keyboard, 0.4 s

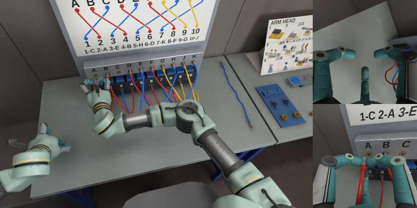R -234 627 535, -35 14 92, 78 58 21, 9, tips 0 -14 132, 10 5 132, -10 5 131. L -365 683 305, -28 72 63, -16 -68 71, 42, tips 0 29 133, 25 -14 133, -25 -14 132. Base. Camera 1698, 3 82 57, 100 -3 0

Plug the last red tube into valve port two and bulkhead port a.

R> a2 f18 w10 i3 j1 x9 thumb 0 -1 1 index 2 1 2 middle -2 1 2 L> a2 r1 s2
